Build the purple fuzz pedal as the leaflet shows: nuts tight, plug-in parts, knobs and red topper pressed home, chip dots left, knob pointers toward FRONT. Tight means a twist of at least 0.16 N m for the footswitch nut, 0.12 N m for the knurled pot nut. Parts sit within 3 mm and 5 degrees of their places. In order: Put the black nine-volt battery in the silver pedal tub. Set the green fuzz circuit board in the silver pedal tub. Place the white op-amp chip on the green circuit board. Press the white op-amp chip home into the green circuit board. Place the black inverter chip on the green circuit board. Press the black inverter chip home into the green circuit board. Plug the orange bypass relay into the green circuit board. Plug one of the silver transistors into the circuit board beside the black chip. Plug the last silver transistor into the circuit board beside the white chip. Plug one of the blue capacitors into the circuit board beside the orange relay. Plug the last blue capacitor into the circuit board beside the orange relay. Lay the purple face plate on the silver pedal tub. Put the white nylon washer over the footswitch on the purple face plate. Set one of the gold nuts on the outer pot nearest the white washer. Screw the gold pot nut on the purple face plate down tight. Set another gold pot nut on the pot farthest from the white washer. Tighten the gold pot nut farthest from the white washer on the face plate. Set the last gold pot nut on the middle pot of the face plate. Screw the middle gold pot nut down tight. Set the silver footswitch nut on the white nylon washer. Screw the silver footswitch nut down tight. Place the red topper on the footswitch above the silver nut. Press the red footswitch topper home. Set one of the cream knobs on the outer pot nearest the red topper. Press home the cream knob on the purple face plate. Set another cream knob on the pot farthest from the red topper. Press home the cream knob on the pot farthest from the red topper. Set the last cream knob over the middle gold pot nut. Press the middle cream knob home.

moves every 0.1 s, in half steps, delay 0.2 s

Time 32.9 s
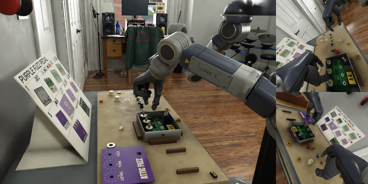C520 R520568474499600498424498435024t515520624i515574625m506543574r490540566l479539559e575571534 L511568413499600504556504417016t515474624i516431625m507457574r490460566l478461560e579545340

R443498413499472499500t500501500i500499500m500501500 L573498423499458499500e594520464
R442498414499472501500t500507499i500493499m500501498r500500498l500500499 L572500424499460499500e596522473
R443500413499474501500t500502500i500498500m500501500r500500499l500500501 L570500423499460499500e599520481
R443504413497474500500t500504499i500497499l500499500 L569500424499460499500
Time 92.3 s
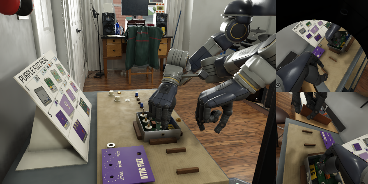C520 R522586409497600495451494413000t515537625i516555626m507544567r490541559l478541553e553568504 L547568374498600501597502476013t515472625i515434626m506456574r490460566l479461560e568544433

R501504501
R503502500500500500500
R503504500
R501504499
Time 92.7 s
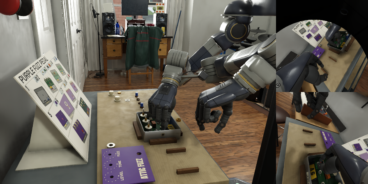C520 R521587409497600495451494413000t515537625i516555626m507544567r490541559l478541553e553568504 L547568374498600501597502476013t515472625i515434626m506456574r490460566l479461560e568544433

R500504500
R501504501
hold
R503502500
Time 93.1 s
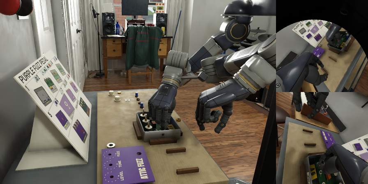C520 R521588409497600495451494413000t516537625i516555626m507544567r490541559l478541553e553568504 L547568374498600501597503476013t515472625i515434626m506456574r490460566l479461560e568543433

hold
hold
R501502499t501509498i502491497
R501504499t501514495i502486494m500500499
